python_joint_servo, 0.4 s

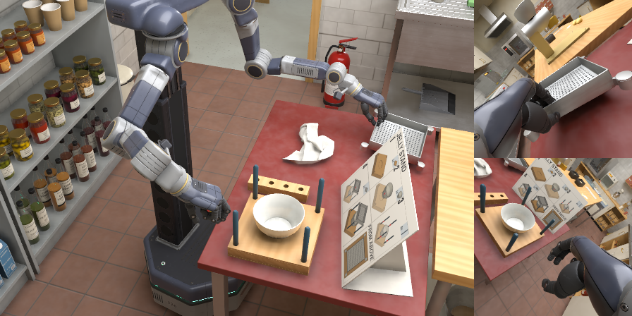R joints 81 66 -45 63 80 -99 -64, 418 -555 273, 0 0 -100, 81 59 0, 36, tips 15 21 124, 24 73 125, 7 72 125, -10 40 66, -21 39 59. L joints 48 21 -42 75 19 -34 -7, 609 317 71, 34 2 -94, -94 -6 -34, 0, tips 15 -40 123, 21 -53 125, 5 -53 124, -12 -55 121, -25 -60 109. Torso joints 730. Base. Camera 916 -1296 1205, -37 67 -64, 88 48 0
right.servo_j([1.409, 1.145, -0.784, 1.092, 1.393, -1.721, -1.120])
right.gripper.move(0.036)
right.move_thumb(0.015, 0.021, 0.124)
right.move_index(0.024, 0.073, 0.125)
right.move_middle(0.007, 0.072, 0.125)
right.move_ring(-0.010, 0.040, 0.066)
right.move_little(-0.021, 0.039, 0.059)
left.servo_j([0.837, 0.358, -0.735, 1.316, 0.333, -0.592, -0.115])
left.gripper.move(0.000)
left.move_thumb(0.015, -0.040, 0.123)
left.move_index(0.021, -0.053, 0.125)
left.move_middle(0.005, -0.053, 0.124)
left.move_ring(-0.012, -0.055, 0.121)
left.move_little(-0.025, -0.060, 0.109)
torso.move(0.730)
base.move(0.000, 0.000, 0.000)

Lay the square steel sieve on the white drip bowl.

right.servo_j([1.410, 1.145, -0.784, 1.093, 1.393, -1.722, -1.120])
right.move_ring(-0.010, 0.041, 0.065)
left.servo_j([0.956, 0.275, -0.768, 1.451, 0.457, -0.653, -0.298])
left.move_thumb(0.019, -0.066, 0.111)
left.move_index(0.019, -0.035, 0.117)
left.move_middle(0.005, -0.046, 0.121)
left.move_ring(-0.012, -0.053, 0.121)
left.move_little(-0.024, -0.059, 0.109)
